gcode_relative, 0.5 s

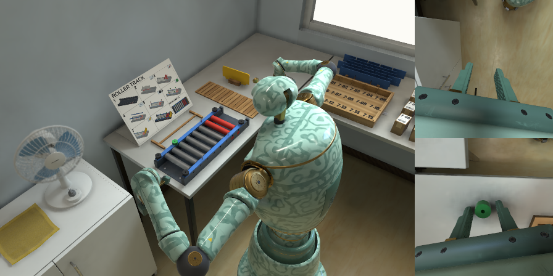R 371 -638 814, -1 -1 -100, -16 99 -1, 44. L 361 439 974, 1 -1 -100, -97 25 -1, 41. Base. Camera -208 875 1998, 43 -59 -69, -83 -55 -5

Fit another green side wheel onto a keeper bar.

T1 G91 G1 X-0.8 Y-0.2 Z-0.4 A0.0 B0.0 C0.0 S0.0
